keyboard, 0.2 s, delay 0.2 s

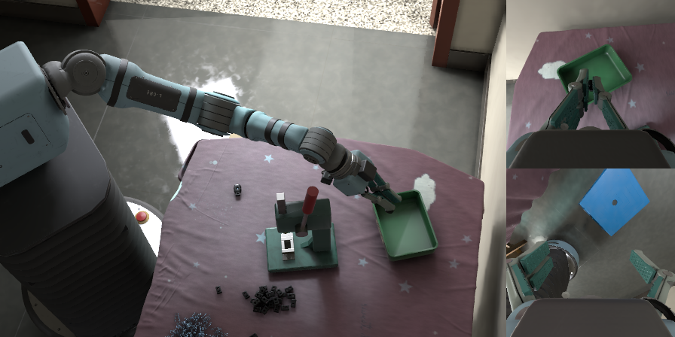R -726 1370 198, 0 100 0, -85 0 -53, 120. L 152 1418 732, 64 74 -20, -31 0 -95, 6. Camera 1524, -9 86 50, 99 10 0

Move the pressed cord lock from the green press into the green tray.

L> d3 f19 s1 x6
